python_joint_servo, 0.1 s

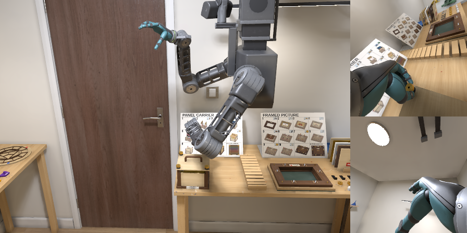R joints 61 7 -34 119 19 -56 50, 503 91 835, 53 77 -34, 48 6 88, 96, tips 15 -12 123, 21 106 124, 4 106 125, -13 107 122. L joints 34 23 -82 103 69 -66 -64, 226 -57 146, 2 -1 -100, 69 72 1, 15, tips 15 -32 123, 24 -62 125, 6 -62 125, -10 -42 57. Torso joints 653. Base. Camera 210 1599 992, 11 -93 -35, -99 -11 -3
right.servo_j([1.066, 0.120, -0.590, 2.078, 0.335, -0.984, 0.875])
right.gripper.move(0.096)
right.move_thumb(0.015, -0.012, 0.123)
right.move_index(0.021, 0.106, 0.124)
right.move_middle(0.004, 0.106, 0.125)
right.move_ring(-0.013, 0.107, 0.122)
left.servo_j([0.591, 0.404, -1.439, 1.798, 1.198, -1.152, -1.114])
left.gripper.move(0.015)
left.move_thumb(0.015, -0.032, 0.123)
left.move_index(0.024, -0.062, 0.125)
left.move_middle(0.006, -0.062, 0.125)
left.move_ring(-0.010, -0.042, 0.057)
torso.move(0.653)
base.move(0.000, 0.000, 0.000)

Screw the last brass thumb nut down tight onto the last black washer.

left.servo_j([0.709, 0.259, -1.522, 1.641, 1.370, -1.384, -1.520])
left.gripper.move(0.001)
left.move_thumb(0.017, -0.045, 0.119)
left.move_index(0.022, -0.056, 0.122)
left.move_middle(0.006, -0.055, 0.121)
left.move_ring(-0.010, -0.042, 0.056)
